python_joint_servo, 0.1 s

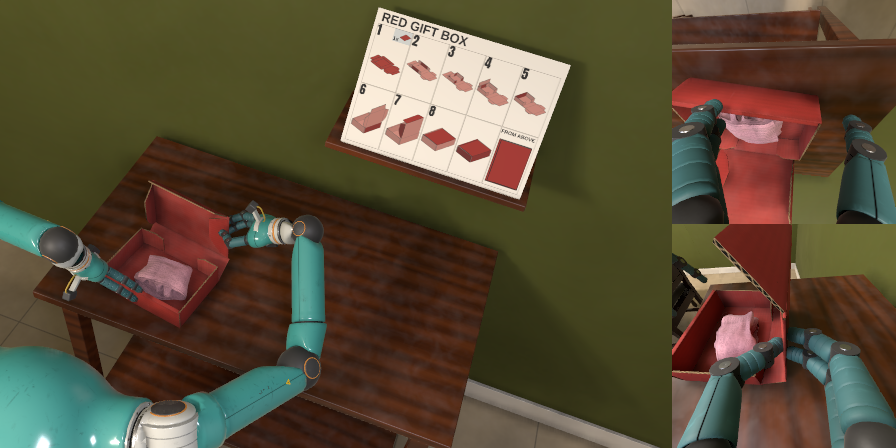R joints 88 49 -17 74 105 -82 37, 643 -99 139, 7 86 -50, 100 -7 3, 0, tips 0 -7 143, 12 10 145, -12 8 144. L joints 104 61 -48 139 77 -101 2, 433 94 89, 38 -12 -92, 11 99 -9, 126, tips 0 75 146, 12 -74 147, -12 -74 147. Torso joints 298. Base. Camera -385 -547 1455, 66 12 -74, 32 -94 13
right.servo_j([1.530, 0.864, -0.304, 1.296, 1.837, -1.437, 0.645])
right.gripper.move(0.000)
right.move_thumb(0.000, -0.007, 0.143)
right.move_index(0.012, 0.010, 0.145)
right.move_middle(-0.012, 0.008, 0.144)
left.servo_j([1.823, 1.064, -0.835, 2.421, 1.352, -1.765, 0.028])
left.gripper.move(0.126)
left.move_thumb(0.000, 0.075, 0.146)
left.move_index(0.012, -0.074, 0.147)
left.move_middle(-0.012, -0.074, 0.147)
torso.move(0.298)
base.move(0.000, 0.000, 0.000)

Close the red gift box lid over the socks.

right.move_thumb(0.000, 0.010, 0.134)
right.move_index(0.012, -0.003, 0.139)
right.move_middle(-0.012, -0.002, 0.140)
left.servo_j([1.887, 0.969, -0.972, 2.438, 1.246, -1.769, 0.065])
left.move_middle(-0.012, -0.073, 0.147)
